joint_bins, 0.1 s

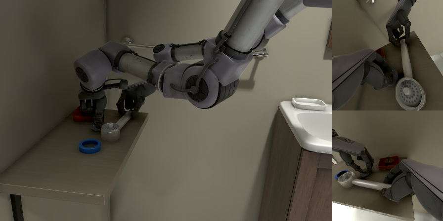R joints 39 -9 37 50 -59 -26, 592 19 20, -30 64 -70, 90 43 0, 14, tips 16 31 124, 22 59 125, 5 62 125, -11 40 58, -27 38 54. L joints 23 -7 73 18 -67 -42, 588 149 25, 0 0 -100, -76 64 0, 11, tips 14 -35 124, 22 -61 125, 5 -62 125, -12 -42 56, -28 -40 52. Torso joints 581. Base. Camera -115 749 415, 56 -75 -35, -79 -61 4

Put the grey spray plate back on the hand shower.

128 128 128 128 128 128 1 128 128 128 128 128 128 128 128 128 128 128 128 128 128 128 128 127 133 127 124 130 0 128 128 128 128 128 128 128 128 128 128 128 128 128 128 128 128 128 128 128
